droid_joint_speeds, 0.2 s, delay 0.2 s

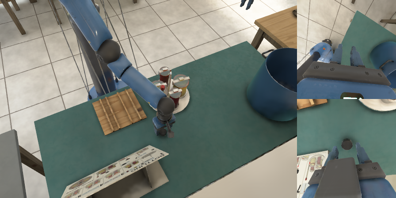R joints 3 26 47 1 -74 -155, 564 -243 60, -1 1 -100, 49 87 1, 58. L joints 35 49 51 0 -100 -139, 589 568 307, 0 0 -100, 97 -25 0, 28. Torso joints 816. Base. Camera 765 -653 1013, -32 45 -83, 82 57 0

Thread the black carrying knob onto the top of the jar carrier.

[0.00, 0.31, -0.86, 0.00, 0.56, 0.04, 0.39, 0.00, -0.01, 0.02, 0.00, -0.01, 0.00, 0.70, 0.000, 0.000, 0.000, 0.00]
